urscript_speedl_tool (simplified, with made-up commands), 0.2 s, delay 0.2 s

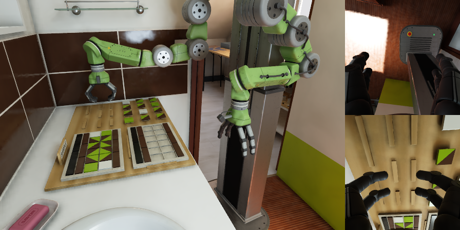R -349 373 1013, 1 100 0, 98 0 22, 48, tips 18 -32 131, 18 32 131, -18 32 131, -18 -32 131. L 234 450 729, 0 100 0, -41 0 91, 126, tips 18 74 147, 18 -74 147, -18 -74 147, -18 74 147. Base. Camera 456, -1 41 91, 100 2 0

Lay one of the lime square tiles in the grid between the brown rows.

right: speedl(in_tool([-0.003, -0.001, 0.001, 0.00, 0.00, 0.00]), a=5)
right: rq_move(157)
right: set_thumb([0.000, 0.000, 0.000])
right: set_index([0.000, 0.000, 0.000])
right: set_middle([0.000, 0.000, 0.000])
right: set_ring([0.000, 0.000, 0.000])
left: speedl(in_tool([0.002, -0.002, 0.001, 0.00, 0.00, 0.00]), a=5)
left: rq_move(0)
left: set_thumb([0.000, 0.000, 0.000])
left: set_index([0.000, 0.000, 0.000])
left: set_middle([0.000, 0.000, 0.000])
left: set_ring([0.000, 0.000, 0.000])
set_base([-0.232, 0.149, 0.00])
